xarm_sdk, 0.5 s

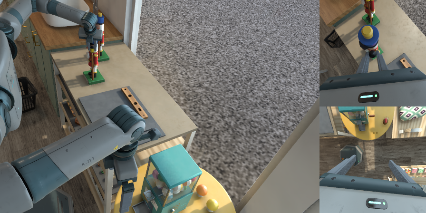R 408 -495 483, 0 0 -100, 0 -100 0, 128. L 497 580 275, 11 41 -90, 96 -28 -1, 26. Base. Camera 284 -872 1168, 35 66 -67, 93 -33 16
right.set_servo_cartesian([408.0, -495.0, 482.7, -179.9, 0.1, 0.0])
right.set_gripper_position(850)
left.set_servo_cartesian([497.3, 580.1, 274.8, -179.6, -25.3, 73.6])
left.set_gripper_position(175)
base.move(0.0, 0.0, 0.0)

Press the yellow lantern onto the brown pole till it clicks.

right.set_servo_cartesian([408.1, -495.0, 482.7, -179.9, 0.0, 0.0])
left.set_servo_cartesian([496.4, 579.9, 265.1, -179.3, -24.6, 73.5])
left.set_gripper_position(3)
